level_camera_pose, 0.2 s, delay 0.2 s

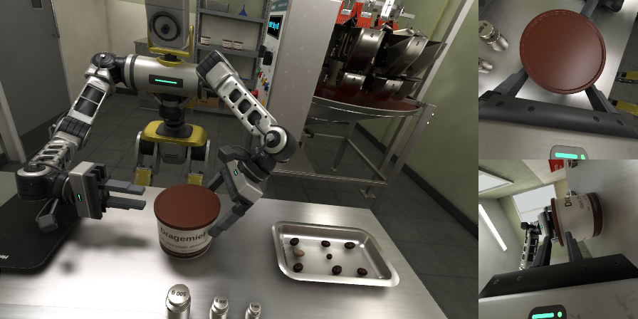R -159 352 403, 100 0 -5, 0 100 0, 28. L -8 375 414, -57 81 -15, -26 0 97, 110. Camera 1355, 7 50 87, 99 -15 0
R460588351600500495500600500028 L498594353443581485474500597110

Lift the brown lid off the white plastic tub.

R464588351
